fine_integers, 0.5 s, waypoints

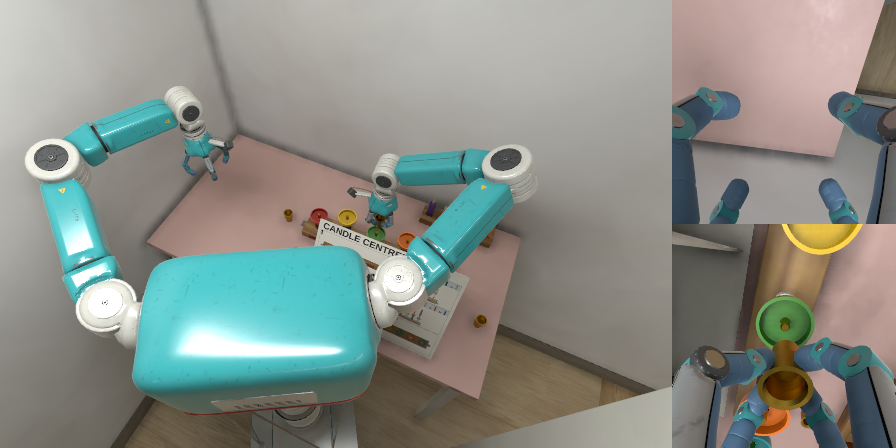R 367 -305 205, 0 1 -100, 48 -88 -1, 22, tips 0 -17 122, 18 0 122, 0 18 123, -17 0 122. L 504 169 334, 1 0 -100, -92 -39 -1, 78, tips 0 45 123, 45 0 123, 0 -45 123, -45 0 123. Base. Camera -262 -121 1177, 54 -5 -84, -9 -100 0
36682,-30493,20473,-30396,-7726,-5,2168,0,-1681,12243,1829,0,12176,0,1827,12270,-1692,0,12227,50365,16918,33401,-26148,17363,-155,7755,0,4546,12294,4496,0,12283,0,-4549,12303,-4511,0,12293,0,0,0

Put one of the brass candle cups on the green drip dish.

36947,-30213,16703,-30368,-7834,42,706,0,1088,10351,-1651,0,9496,0,-1966,9278,1989,0,9238,50379,16943,33401,-26150,17360,-163,7793,0,4563,12294,4526,0,12285,0,-4600,12300,-4538,0,12295,-12,2,-5
